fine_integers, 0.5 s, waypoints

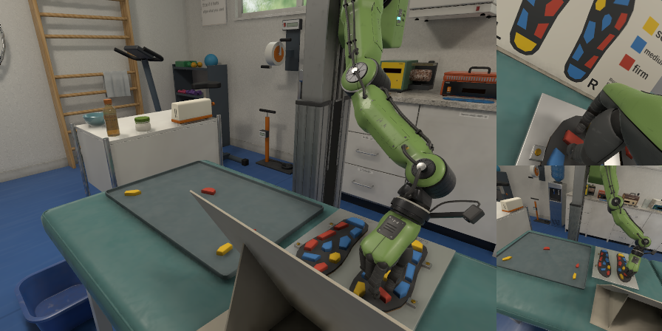R 367 -634 36, 0 2 -100, -33 -95 -2, 8, tips 16 32 124, 15 65 125, 7 45 62, -11 44 56. Base. Camera 478 -1119 452, -63 69 -36, 74 67 -2
36710,-63367,3643,-30746,5141,36,834,1620,3156,12403,1498,6483,12521,682,4497,6239,-1073,4353,5561,0,0,0

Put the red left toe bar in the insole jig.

34571,-62723,6220,-31685,3435,1416,1015,1510,2825,12404,1495,6496,12531,587,4343,7105,-1046,4030,6496,2,0,3
